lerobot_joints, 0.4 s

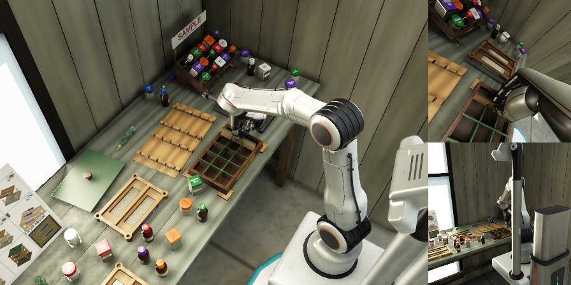R joints 17 14 110 -49 62 78, 542 -231 73, 2 18 -98, -5 -98 -18, 0, tips 21 57 176, 33 75 178, 8 76 177, -15 61 79, -31 59 72. Torso joints 448. Base. Camera 60 653 1288, 35 -52 -78, -83 -55 -1
{"j1.pos": 17.5, "j2.pos": 14.0, "j3.pos": 110.1, "j4.pos": -49.2, "j5.pos": 62.2, "j6.pos": 78.0, "grip.pos": 0, "thumb_x.pos": 20.6, "thumb_y.pos": 56.6, "thumb_z.pos": 175.7, "index_x.pos": 33.1, "index_y.pos": 74.8, "index_z.pos": 178.1, "middle_x.pos": 7.8, "middle_y.pos": 76.4, "middle_z.pos": 177.4, "ring_x.pos": -14.7, "ring_y.pos": 61.0, "ring_z.pos": 79.3, "little_x.pos": -31.1, "little_y.pos": 59.2, "little_z.pos": 72.2, "t1.pos": 447.5, "forward.pos": 0.0, "left.pos": 0.0, "turn_left.pos": 0.0}

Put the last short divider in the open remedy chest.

{"j1.pos": 17.8, "j2.pos": 14.1, "j3.pos": 110.0, "j4.pos": -49.2, "j5.pos": 62.1, "j6.pos": 77.8, "grip.pos": 0, "thumb_x.pos": 25.1, "thumb_y.pos": 85.9, "thumb_z.pos": 163.5, "index_x.pos": 30.2, "index_y.pos": 59.4, "index_z.pos": 171.8, "middle_x.pos": 7.4, "middle_y.pos": 63.6, "middle_z.pos": 171.1, "ring_x.pos": -15.1, "ring_y.pos": 61.5, "ring_z.pos": 78.9, "little_x.pos": -30.3, "little_y.pos": 59.1, "little_z.pos": 72.2, "t1.pos": 447.4, "forward.pos": 0.0, "left.pos": 0.0, "turn_left.pos": 0.0}
